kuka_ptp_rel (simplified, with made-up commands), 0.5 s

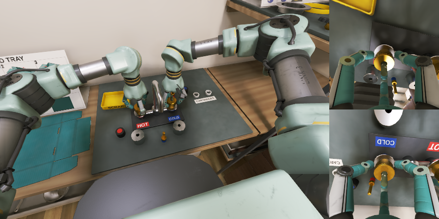R joints 103 32 -114 99 -105 85 153, 511 -161 978, 0 1 -100, 42 91 0, 53, tips 0 -34 146, 29 17 146, -30 18 147. L joints 87 12 -88 87 122 -111 -116, 509 -1 980, 0 0 -100, 67 -74 0, 53, tips 0 35 146, 30 -17 146, -30 -17 146. Torso joints 413. Base. Head -14 51. Camera 102 -20 1442, 61 -16 -78, -25 -97 0

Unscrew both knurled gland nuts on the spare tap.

R: GRIP(43.4)
R: SET_thumb({thumb_x 0.0, thumb_y 3.6, thumb_z 0.0})
R: SET_index({index_x -3.4, index_y -2.8, index_z 0.0})
R: SET_middle({middle_x 5.1, middle_y -3.1, middle_z -0.9})
L: PTP_REL {A1 0.05, A2 0.00, A3 -0.08, A4 -0.01, A5 0.00, A6 0.09, A7 -0.06}
L: GRIP(44.7)
L: SET_thumb({thumb_x 0.0, thumb_y -4.1, thumb_z 0.0})
L: SET_index({index_x -4.1, index_y 2.1, index_z 0.1})
L: SET_middle({middle_x 3.4, middle_y 2.1, middle_z -0.3})
